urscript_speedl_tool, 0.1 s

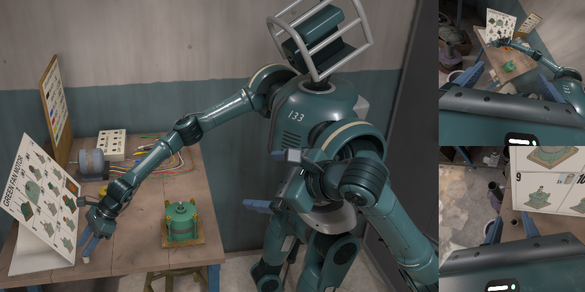R -406 915 942, -54 77 -33, -52 -1 85, 40. L 88 468 665, -64 43 63, 49 -40 77, 110. Base. Camera 973, 0 51 86, 100 0 0

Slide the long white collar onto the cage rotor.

speedl(in_tool([-0.033, 0.003, 0.040, 0.00, 0.00, 0.00]), a=5) # right
rq_move(162) # right
speedl(in_tool([0.000, 0.000, 0.000, 0.00, 0.00, 0.00]), a=5) # left
rq_move(0) # left
set_base([0.000, 0.000, 0.00])
